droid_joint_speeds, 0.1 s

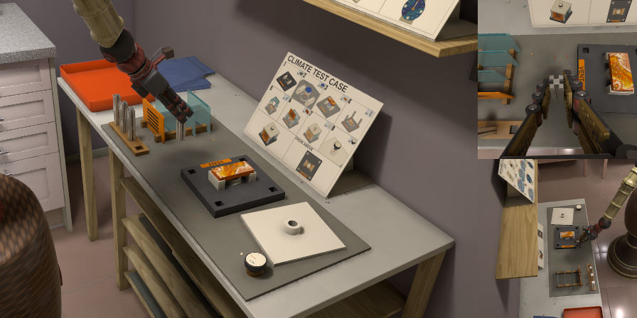R joints -39 8 56 80 -89 20 -64, 618 351 181, 63 7 -77, 10 -99 0, 18. Torso joints 299. Camera 86 -856 836, 44 73 -52, 88 -48 7

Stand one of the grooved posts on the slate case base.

[0.42, 0.03, -0.08, 0.01, -0.07, -0.20, -0.17, 0.93, 0.000]
